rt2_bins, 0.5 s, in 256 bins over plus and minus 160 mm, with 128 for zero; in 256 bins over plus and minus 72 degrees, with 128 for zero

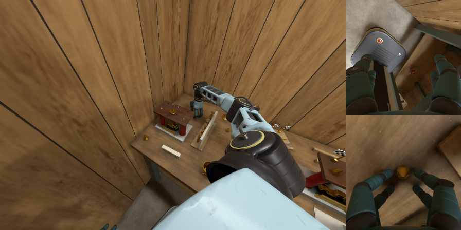R 451 -585 781, 0 0 -100, -86 51 0, 38, tips 19 -27 131, 19 27 131, -19 26 131, -19 -26 131. L 240 171 709, 11 -37 -92, 67 -65 34, 112, tips 19 66 131, 19 -66 131, -19 -66 131, -19 66 131. Base. Head -42 45. Camera 112 -56 1374, 53 -47 -71, -67 -74 0

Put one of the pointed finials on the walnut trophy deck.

0 129 127 127 128 128 128 167 128 128 128 128 128 128 128 128 128 128 128 128 128 128 128 128 128 128 0 128 128 128 128 128 128 128 128 128 128 128 128 128 128 128 128 128
